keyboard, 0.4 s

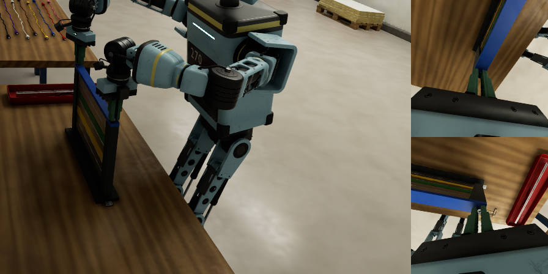R -363 621 1517, 0 100 1, -80 0 60, 8. L -159 622 1134, 0 100 0, 77 0 64, 8. Base. Camera 946, 10 49 87, 98 -20 0

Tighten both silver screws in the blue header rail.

R> e48 x2 L> e48 x3
